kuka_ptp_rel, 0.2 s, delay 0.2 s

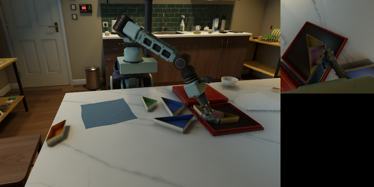R joints 21 69 59 84 117 -31 7, 687 249 41, 35 42 -84, 69 -72 -7, 2. Torso joints 276. Base. Camera 1358 -216 477, -90 18 -40, 20 98 0

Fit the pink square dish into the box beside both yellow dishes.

GRIP(12.6)
